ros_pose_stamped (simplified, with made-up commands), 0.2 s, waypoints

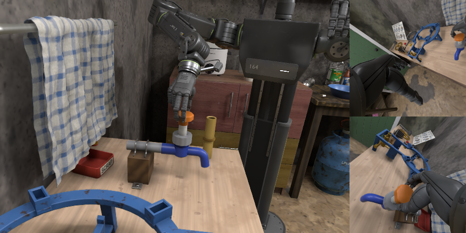R 577 -141 1064, 0 0 -100, 99 15 0, 47, tips 13 9 105, 21 68 105, 5 68 105, -9 33 53, -18 33 48. L 412 168 1306, 0 0 -100, -100 0 0, 81, tips 13 10 103, 18 -89 104, 3 -89 105, -11 -90 102, -24 -88 86. Base. Camera 1178 146 1315, -82 -43 -36, -49 87 6
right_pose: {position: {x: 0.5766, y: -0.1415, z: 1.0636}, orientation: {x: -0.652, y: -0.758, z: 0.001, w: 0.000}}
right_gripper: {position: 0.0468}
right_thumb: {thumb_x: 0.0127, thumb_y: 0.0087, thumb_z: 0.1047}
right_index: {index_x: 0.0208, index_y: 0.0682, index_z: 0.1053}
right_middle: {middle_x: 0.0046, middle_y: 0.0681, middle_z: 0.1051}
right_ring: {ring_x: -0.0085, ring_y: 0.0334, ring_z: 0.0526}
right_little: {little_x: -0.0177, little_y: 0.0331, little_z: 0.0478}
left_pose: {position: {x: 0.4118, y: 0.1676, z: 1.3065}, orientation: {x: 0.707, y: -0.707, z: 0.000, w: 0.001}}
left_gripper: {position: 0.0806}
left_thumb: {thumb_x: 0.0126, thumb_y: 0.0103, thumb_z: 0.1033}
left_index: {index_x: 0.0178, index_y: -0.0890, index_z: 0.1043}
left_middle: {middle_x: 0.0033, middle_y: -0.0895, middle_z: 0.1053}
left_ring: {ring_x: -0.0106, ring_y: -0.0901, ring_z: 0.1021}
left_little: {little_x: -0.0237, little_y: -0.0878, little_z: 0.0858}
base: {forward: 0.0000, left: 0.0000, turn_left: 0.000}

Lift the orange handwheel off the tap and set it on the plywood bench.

right_pose: {position: {x: 0.5766, y: -0.1415, z: 1.0836}, orientation: {x: -0.652, y: -0.758, z: 0.000, w: -0.001}}
right_gripper: {position: 0.0317}
right_thumb: {thumb_x: 0.0177, thumb_y: 0.0548, thumb_z: 0.0875}
right_index: {index_x: 0.0181, index_y: 0.0418, index_z: 0.0981}
right_middle: {middle_x: 0.0042, middle_y: 0.0427, middle_z: 0.0960}
right_ring: {ring_x: -0.0086, ring_y: 0.0334, ring_z: 0.0506}
right_little: {little_x: -0.0169, little_y: 0.0342, little_z: 0.0452}
left_pose: {position: {x: 0.4105, y: 0.1670, z: 1.3069}, orientation: {x: 0.707, y: -0.707, z: 0.000, w: 0.000}}
base: {forward: 0.0000, left: -0.0002, turn_left: 0.000}
